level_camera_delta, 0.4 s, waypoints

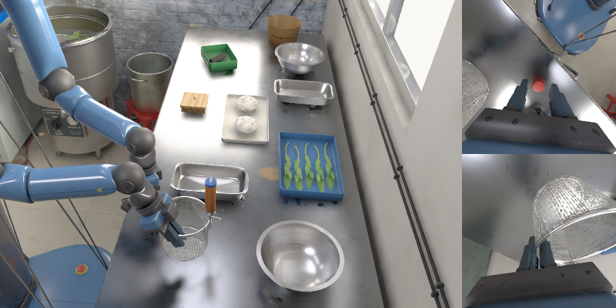R -96 901 737, 49 87 -7, 23 -5 97, 10. L -207 960 926, 0 100 0, -52 0 86, 44. Base. Camera 1796, 3 64 77, 100 -4 0

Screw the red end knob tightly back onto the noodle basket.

R500501500500500501490 L500520500499501500500 B500501500
